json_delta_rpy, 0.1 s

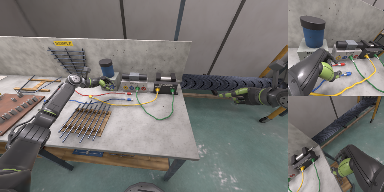R 518 -332 207, 39 70 -60, 67 -66 -34, 14, tips 15 26 125, 15 67 125, 6 43 74, -10 40 66, -21 39 59. L 631 268 113, 2 -76 -65, -100 -4 1, 15, tips 15 -26 124, 15 -68 125, 6 -43 74, -10 -41 66, -22 -39 59. Base. Camera 105 9 552, 72 7 -69, 10 -99 0

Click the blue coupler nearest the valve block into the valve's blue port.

{"left": {"position": {"x": -0.2, "y": -9.0, "z": -10.8}, "rotation": {"roll": 1.3, "pitch": -0.1, "yaw": -0.3}, "grip": 0.16}}
